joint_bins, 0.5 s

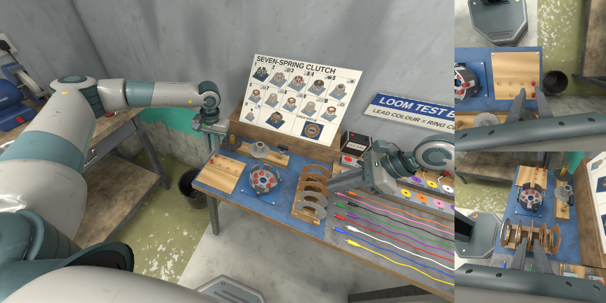R joints 82 57 -92 114 -82 58 -33, 549 -186 118, 4 50 -87, 100 -9 0, 18. L joints 84 47 -93 106 -96 83 -118, 583 259 81, 0 -1 -100, -5 100 -1, 24. Torso joints 714. Base. Camera 130 28 630, 63 24 -74, 35 -94 0

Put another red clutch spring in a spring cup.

127 128 127 128 127 127 128 36 123 128 123 125 121 119 125 48 131 128 128 128
